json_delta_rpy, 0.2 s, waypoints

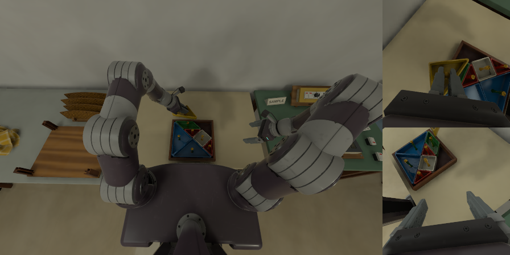R 342 -292 172, 26 51 -82, 89 -45 0, 94. L 502 47 138, 19 -54 -82, -94 -33 -1, 15. Base. Camera 8 0 830, 48 1 -88, 2 -100 0

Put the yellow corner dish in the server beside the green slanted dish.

{"right": {"position": {"x": -0.1, "y": 0.2, "z": 0.1}}, "left": {"position": {"x": -13.2, "y": -32.7, "z": 1.1}, "rotation": {"roll": 0.0, "pitch": 0.1, "yaw": -9.5}, "grip": 0.00}, "base": {"forward": 0.0, "left": 0.1, "turn_left": 0.0}}
